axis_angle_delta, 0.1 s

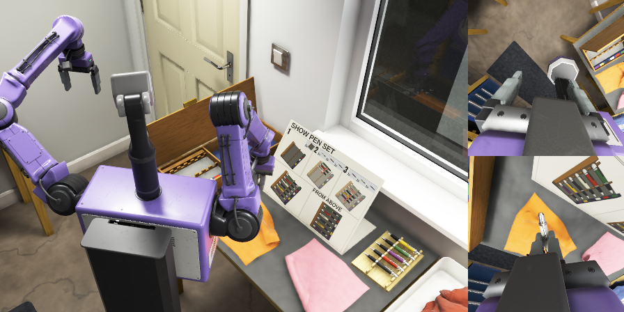R 413 -247 128, -1 -1 -100, -2 -100 1, 13. L 463 361 424, -1 0 -100, 0 -100 0, 94. Base. Camera -761 -372 1309, 74 13 -66, 18 -98 0

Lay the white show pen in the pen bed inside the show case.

right position: 4.5 8.9 -0.4; rotation: 0.03 -0.02 1.00 18.5; gripper: 0.8
left position: 0.0 0.0 0.0
base: 0.0 0.0 0.0
